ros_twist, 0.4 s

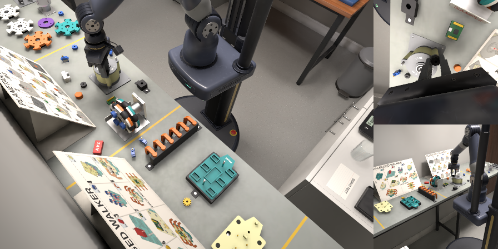R 450 -74 964, 0 0 -100, 69 73 0, 22. Base. Camera 627 627 1669, -35 -41 -84, -81 58 6

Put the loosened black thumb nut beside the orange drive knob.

twist: {linear: {x: -0.001, y: -0.001, z: 0.005}, angular: {x: -0.01, y: 0.01, z: 0.00}}
gripper: {position: 0.000}
cmd_vel: {linear: {x: 0.000, y: 0.000}, angular: {z: 0.000}}
